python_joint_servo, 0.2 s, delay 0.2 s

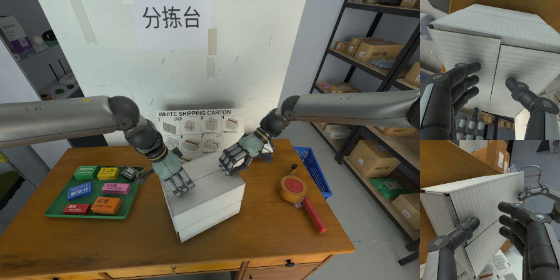R joints 107 47 -129 89 -32 55 47, 537 -165 226, -23 73 -65, -12 64 76, 30, tips 0 -26 144, 23 21 146, 0 22 147, -23 22 147. L joints 104 26 -108 101 -56 16 7, 520 1 215, -2 -35 -94, 95 29 -13, 41, tips 0 34 144, 23 -23 146, 0 -25 146, -23 -25 146. Torso joints 767. Base. Head -11 40. Camera 136 -17 718, 75 -15 -65, -19 -98 0
right.servo_j([1.874, 0.818, -2.248, 1.552, -0.564, 0.966, 0.826])
right.gripper.move(0.030)
right.move_thumb(0.000, -0.026, 0.144)
right.move_index(0.023, 0.021, 0.146)
right.move_middle(0.000, 0.022, 0.147)
right.move_ring(-0.023, 0.022, 0.147)
left.servo_j([1.812, 0.446, -1.878, 1.758, -0.976, 0.280, 0.128])
left.gripper.move(0.041)
left.move_thumb(0.000, 0.034, 0.144)
left.move_index(0.023, -0.023, 0.146)
left.move_middle(0.000, -0.025, 0.146)
left.move_ring(-0.023, -0.025, 0.146)
torso.move(0.767)
base.move(0.000, 0.000, 0.000)
head.move(-0.192, 0.702)

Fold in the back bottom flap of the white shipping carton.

right.servo_j([1.857, 0.814, -2.246, 1.545, -0.555, 0.967, 0.824])
right.gripper.move(0.044)
right.move_thumb(0.000, -0.040, 0.147)
right.move_index(0.023, 0.022, 0.147)
right.move_middle(0.000, 0.023, 0.146)
left.servo_j([1.803, 0.442, -1.881, 1.748, -0.973, 0.285, 0.123])
left.gripper.move(0.050)
left.move_thumb(0.000, 0.035, 0.144)
left.move_index(0.023, -0.031, 0.146)
left.move_middle(0.000, -0.030, 0.146)
left.move_ring(-0.023, -0.029, 0.147)
